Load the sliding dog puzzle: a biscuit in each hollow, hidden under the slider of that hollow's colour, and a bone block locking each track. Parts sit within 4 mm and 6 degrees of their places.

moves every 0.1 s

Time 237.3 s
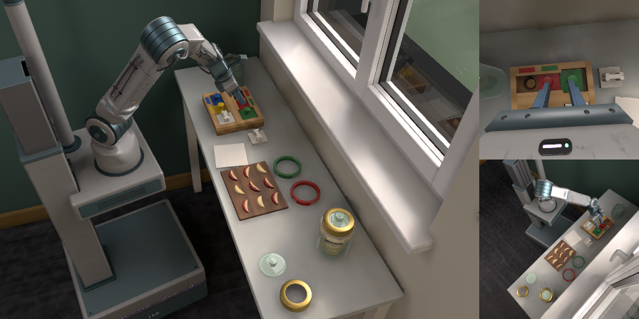C546 R501750574545588514529500404036e450646501

R510504474
R511511485
R510516496
R509517502
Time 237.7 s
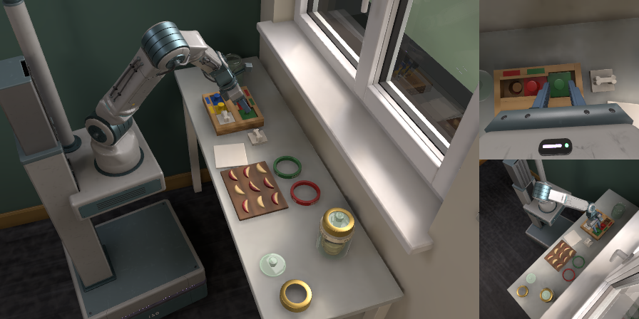C546 R505755569545588514529500404036e451647497

R507514502
R504508501
hold
R500501500
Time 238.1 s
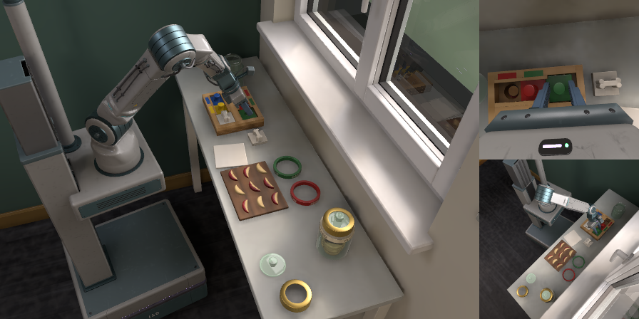C546 R506758569545588514529500404036e455650498

R500500500500500500482
hold
hold
R500500500
R500500501
